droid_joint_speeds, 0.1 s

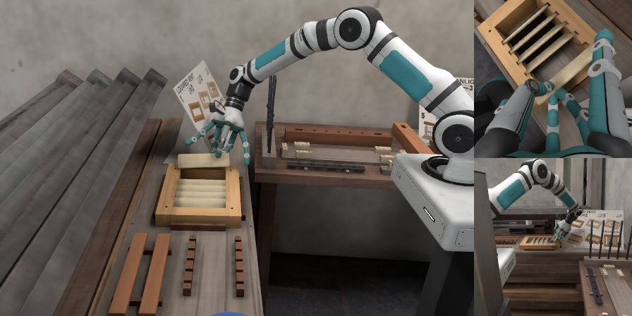R joints 39 50 75 38 68 36, 634 -284 897, 27 51 -82, 1 -85 -53, 4, tips 0 -10 146, 97 -31 142, 7 8 147, -6 8 147, -89 -29 145. Torso joints 640. Camera 619 901 1446, -3 -90 -43, -100 2 4

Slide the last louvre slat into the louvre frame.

[-0.01, -0.02, 0.01, 0.00, 0.00, 0.01, 1.00, 0.000, 0.000, 0.000, 0.000, 0.000, 0.000, 0.000, 0.000, 0.000, 0.000, 0.000, 0.000, 0.000, 0.000, 0.000, 0.000]
